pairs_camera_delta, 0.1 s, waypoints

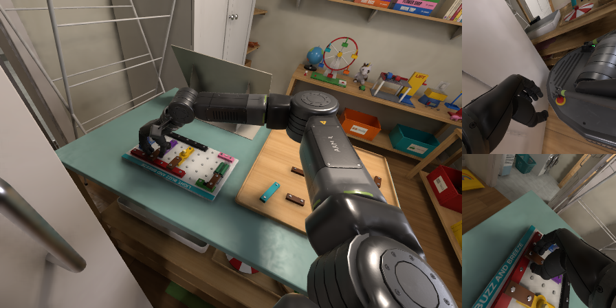R -246 -7 628, -14 73 67, -93 -33 17, 25, tips 15 27 125, 24 66 125, 7 67 126, -10 41 59, -22 40 53. L -247 789 288, -5 63 77, 19 77 -61, 31, tips 15 -23 124, 21 -70 126, 4 -70 125, -12 -71 122, -28 -73 109. Base. Head -45 34. Camera 1245, 14 -73 -66

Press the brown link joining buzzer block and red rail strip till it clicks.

R: position x=+7 y=-11 z=-9 grip=+4 thumb thumb_x=+0 thumb_y=-1 thumb_z=+0 index index_x=+0 index_y=+2 index_z=+0 middle middle_x=+0 middle_y=+1 middle_z=+0 ring ring_x=+0 ring_y=-1 ring_z=+5 little little_x=+1 little_y=+0 little_z=+4 | L: position x=-1 y=+0 z=+0 rotation rx=+0.4 ry=+0.5 rz=+0.0 grip=-1 thumb thumb_x=+0 thumb_y=+0 thumb_z=+0 index index_x=+0 index_y=+0 index_z=+0 middle middle_x=+0 middle_y=+0 middle_z=+0 little little_x=+0 little_y=-1 little_z=+0 | base forward=+0 left=+0 turn_left=+0.0 | head pan=+0.5 tilt=-0.2
